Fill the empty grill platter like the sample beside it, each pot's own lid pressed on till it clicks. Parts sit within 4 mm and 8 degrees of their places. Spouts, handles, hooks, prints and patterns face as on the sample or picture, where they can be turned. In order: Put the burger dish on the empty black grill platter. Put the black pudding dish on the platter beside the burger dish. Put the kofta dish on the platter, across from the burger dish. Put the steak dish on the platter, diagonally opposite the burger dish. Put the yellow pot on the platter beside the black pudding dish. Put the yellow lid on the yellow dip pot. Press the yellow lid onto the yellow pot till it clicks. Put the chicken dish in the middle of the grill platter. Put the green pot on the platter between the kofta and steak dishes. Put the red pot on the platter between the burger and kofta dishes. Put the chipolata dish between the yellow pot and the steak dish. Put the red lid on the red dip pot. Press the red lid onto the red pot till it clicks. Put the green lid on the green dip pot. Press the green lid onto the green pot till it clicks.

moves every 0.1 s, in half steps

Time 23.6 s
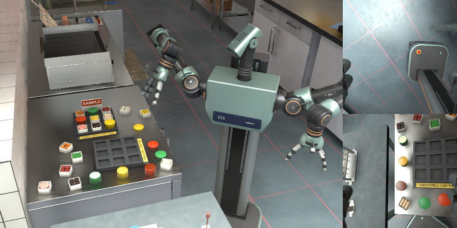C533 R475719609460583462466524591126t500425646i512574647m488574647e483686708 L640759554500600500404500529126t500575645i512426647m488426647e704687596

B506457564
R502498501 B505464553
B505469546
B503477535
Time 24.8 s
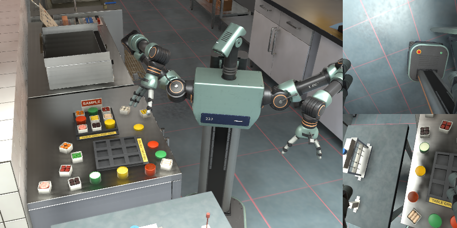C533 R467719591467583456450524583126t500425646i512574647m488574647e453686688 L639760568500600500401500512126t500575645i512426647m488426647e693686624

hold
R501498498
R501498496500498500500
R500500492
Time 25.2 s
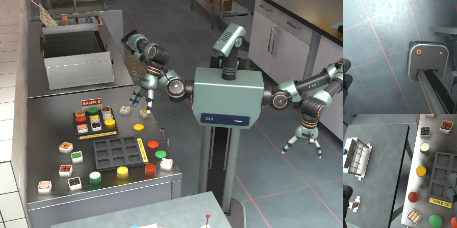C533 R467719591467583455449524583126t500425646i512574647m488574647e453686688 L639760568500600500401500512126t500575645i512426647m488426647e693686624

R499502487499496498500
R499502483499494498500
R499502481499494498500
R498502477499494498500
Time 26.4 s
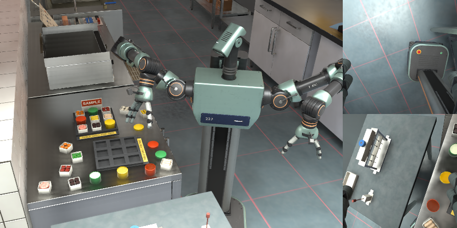C533 R467725569484584447438533571126t500425646i512574647m488574647e442688672 L639760568500600500401500512126t500575645i512426647m488426647e693686624

R495524451496488493500
R496528447494488492500
R497532445494490490500
R494536446494492490500
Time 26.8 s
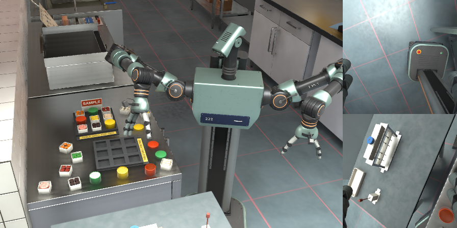C533 R466732558494583444435539565126t500425646i512574647m488574647e436692663 L639760567500600500401500512126t500575645i512426647m488426647e693686624

R492542448494492490500
R490550447495492488500
R488556449495492488500
R483562449494492490500
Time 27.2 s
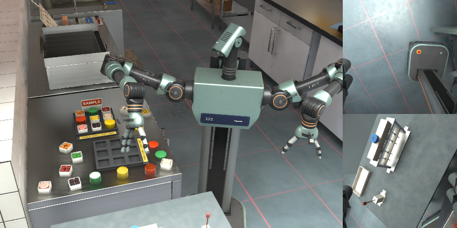C533 R464743546505581441435547560126t500425646i512574647m488574647e431702654 L639760567500600500401500512126t500575645i512426647m488426647e693686624

R477566448493492494500
R465562447489490503500
R449554446485486517500
R432544445481478530500
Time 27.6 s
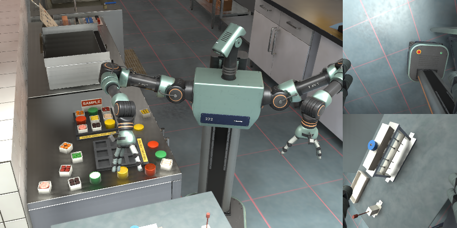C533 R455756534506576436427548550126t500425646i512574647m488574647e428710648 L639760567500600500401500512126t500575645i512426647m488426647e693687624

R423528449480474540500
R419512454480472548500
R420498461480470555500
R423492464483468560500
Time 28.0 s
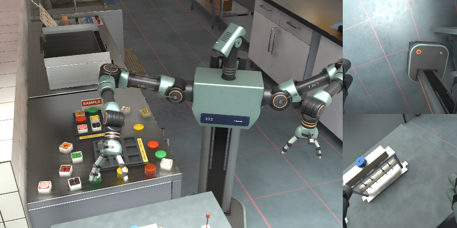C533 R437759523496566425406523526126t500425646i512574647m488574647e427711646 L639760567500600500401500512126t500575645i512426647m488426647e693687624

R424490466486466565500
R426486467489464570500
R432484470491464570500
R437484472492462573500
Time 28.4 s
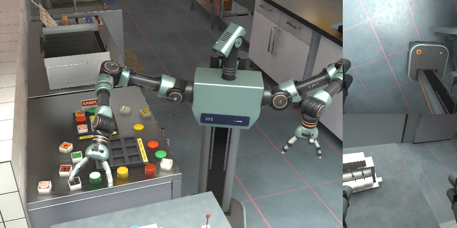C533 R422756516486555418403475500126t500425646i512574647m488574647e429706642 L639760567500600500401500512126t500575645i512426647m488426647e693687624

R444484472491460574500
R454486472491456574500
R474492476488454563500
R499502481482456543500
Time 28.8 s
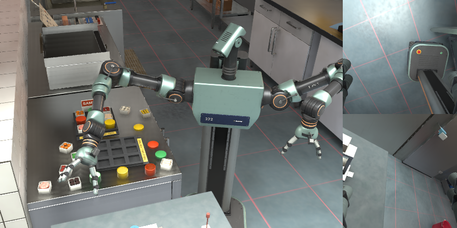C533 R414754509490542410431432476126t500425646i512574647m488574647e430703637 L639760567500600500401500512126t500575645i512426647m488426647e693687624

R524508490475464514500
R543508502471470486500
R552500513466476459500
R556488522462482437500
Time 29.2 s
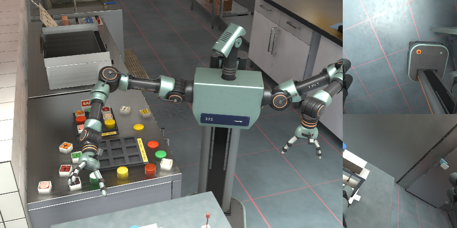C533 R424755509514520403425438477126t500425646i512574647m488574647e428711638 L639760567500600500401500512126t500575645i512426647m488426647e693687624

R554476530459486418500
R551460541455488394500
R536446550455488373500e495584540
R517438557456486363500e500588537
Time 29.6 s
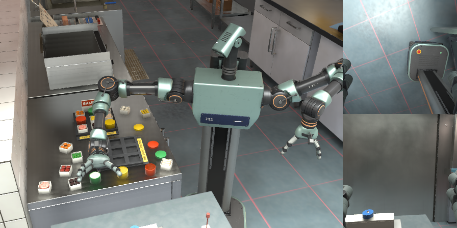C533 R432747516520480404402495481126t500425646i512574647m488574647e426727645 L639760567500600500401500512126t500575645i512426647m488426647e693686624

R494438559457484365500
R472442556457484372500
R448448550457482380500
R431456539460482393500
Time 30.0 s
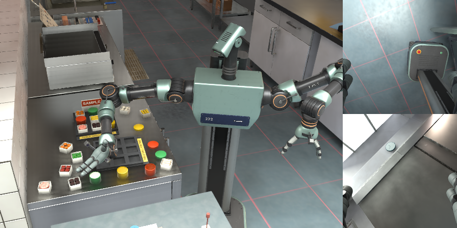C533 R424734528488442419446572456126t500425646i512574647m488574647e427741651 L639760567500600500401500512126t500575645i512426647m488426647e693686624

R420462533459482401500
R417468528460482408500
R413472527457482411500
R416478526455482417500
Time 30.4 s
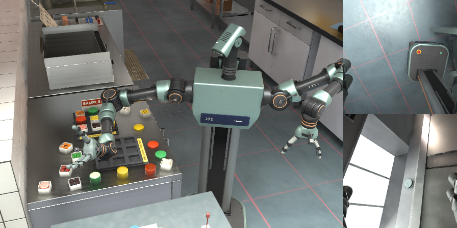C533 R405728534457439434504572431126t500425646i512574647m488574647e428746651 L639760567500600500401500512126t500575645i512426647m488426647e693686624

R415484528451482417500
R419492529446482420500
R425498529444484426500
R431504530442484427500
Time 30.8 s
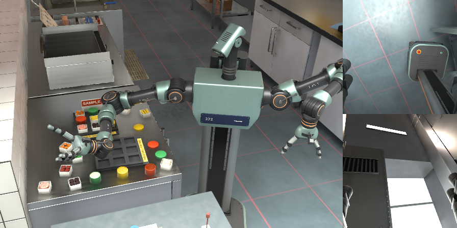C533 R387727539432448449544526414126t500425646i512574647m488574647e429749649 L639760567500600500401500512126t500575645i512426647m488426647e693686624

R436510530439486429500
R442516527438490433500
R447522526437492434500
R453524526436494438500
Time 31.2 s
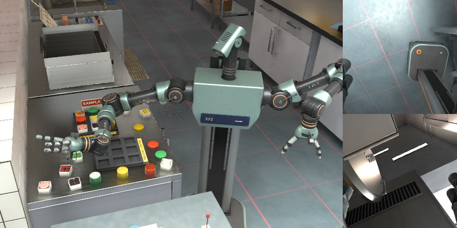C533 R374732545414467462549464421126t500425646i512574647m488574647e429751647 L639760567500600500401500512126t500575645i512426647m488426647e693686624

R460526524437496443500
R465530519437498445500
R470532517437500445500
R477534514438502447500
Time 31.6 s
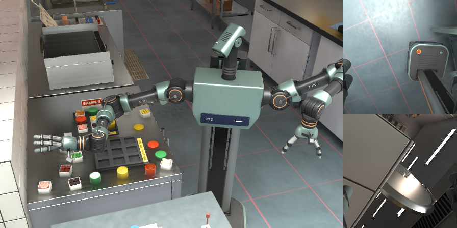C533 R367740549405489472524417449126t500425646i512574647m488574647e429752644 L639760567500600500401500512126t500575645i512426647m488426647e693686624

R484534512439506450500
R489536509439508452500
R493534509443508453500
R498534506444510455500
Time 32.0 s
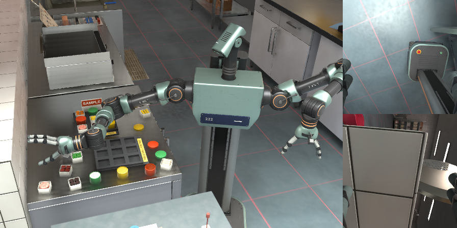C533 R365748550404513477489401489126t500425646i512574647m488574647e430753642 L639760567500600500401500512126t500575645i512426647m488426647e693686624

R503532503446512456500
R508532500449514459500
R511528499453514460500
R513526497455514460500
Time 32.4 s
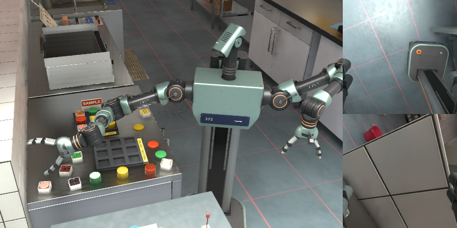C533 R366756550409534478461412527126t500425646i512574647m488574647e430753640 L639760567500600500401500512126t500575645i512426647m488426647e693686624

R515524498458516463500
R518522497460516464500
R519522493462516464500
R519518493466516467500
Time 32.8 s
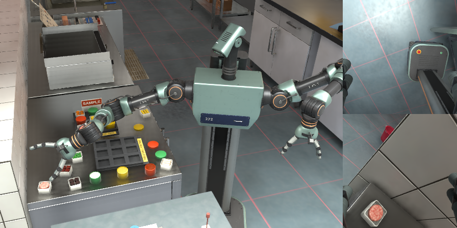C533 R370761548417551476445437555126t500425646i512574647m488574647e430753638 L639760567500600500401500512126t500575645i512426647m488426647e693686624

R521516491469516468500
R523512494471516469500
R523512494473516471500
R523510494476514475500
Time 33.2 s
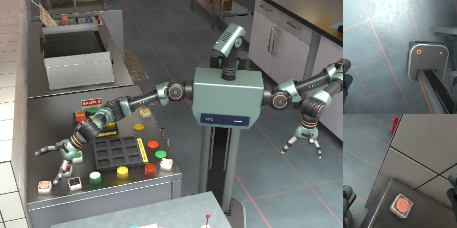C533 R375765546427563473442462572126t500425646i512574647m488574647e430753636 L639760567500600500401500512126t500575645i512426647m488426647e693686624

R523508494480514476500
R521506493480514476500
R519506493481512478500
R518504495485510481500
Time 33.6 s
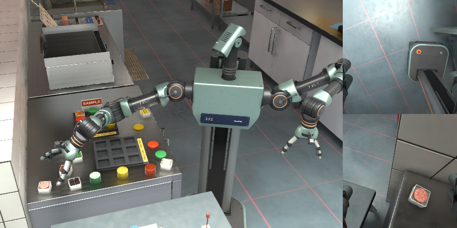C533 R379767544435570471444482581126t500425646i512574647m488574647e431754634 L639760567500600500401500512126t500575645i512426647m488426647e693686624

R518502497488510484500
R516500496488508484500
R513502497489508487500
R511500499493506490500
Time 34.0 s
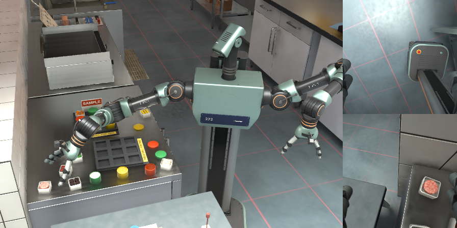C533 R382768543441575469448495585126t500425646i512574647m488574647e431753634 L639760567500600500401500512126t500575645i512426647m488426647e693686624

R511500499494504490500
R509498498496504493500
R506498500495504495500
R504498501
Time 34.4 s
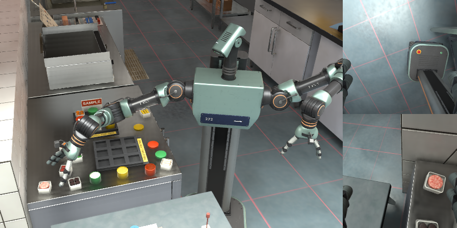C533 R383768542444577468451500587126t500425646i512574647m488574647e431754633 L639760567500600500401500512126t500575645i512426647m488426647e693687624

hold
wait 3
R503496503
hold
R503496505
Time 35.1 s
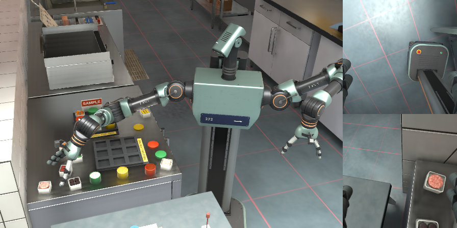C533 R384768542444576468450500587126t500425646i512574647m488574647e431753633 L639760567500600500401500512126t500575645i512426647m488426647e693687624

hold
hold
hold
R487498511501504496500t500508500i500492500m500492500
